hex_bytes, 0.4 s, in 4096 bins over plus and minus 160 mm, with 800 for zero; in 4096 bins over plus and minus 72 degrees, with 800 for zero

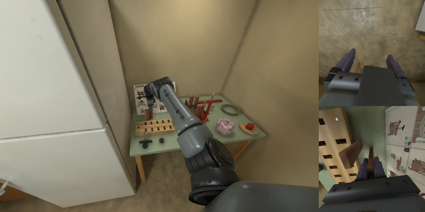R -81 614 762, 0 100 0, -23 0 97, 18. L -202 774 -231, 0 100 0, 8 0 100, 94. Base. Head -85 37. Camera 1465, 0 60 80, 100 0 0

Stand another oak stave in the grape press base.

7967F46B08008007E4FEB800800800800800800000800800800800800
